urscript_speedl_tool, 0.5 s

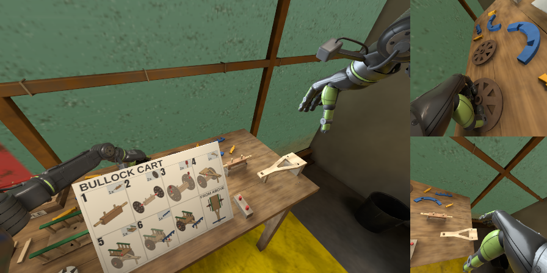R 300 196 364, 0 100 0, 8 0 100, 96, tips 15 -12 123, 21 106 124, 4 106 125, -13 107 122, -28 104 102. L -324 573 517, -5 99 10, -65 4 -76, 16, tips 17 -25 106, 17 -69 107, 6 -43 74, -10 -40 66, -21 -39 60. Base. Camera 580, 0 58 81, 100 0 0

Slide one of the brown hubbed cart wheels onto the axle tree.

speedl(in_tool([0.000, 0.000, 0.000, 0.00, 0.00, 0.00]), a=5) # right
rq_move(0) # right
set_thumb([0.000, 0.000, 0.000]) # right
set_index([0.000, 0.000, 0.000]) # right
set_middle([0.000, 0.000, 0.000]) # right
set_ring([0.000, 0.000, 0.000]) # right
set_little([0.000, 0.000, 0.000]) # right
speedl(in_tool([0.001, 0.000, 0.000, 0.00, 0.00, 0.00]), a=5) # left
rq_move(229) # left
set_thumb([0.002, -0.009, 0.002]) # left
set_index([0.003, 0.010, 0.002]) # left
set_middle([0.000, 0.000, 0.000]) # left
set_ring([0.000, 0.000, 0.000]) # left
set_little([0.000, 0.000, 0.000]) # left
set_base([0.000, 0.000, 0.000])
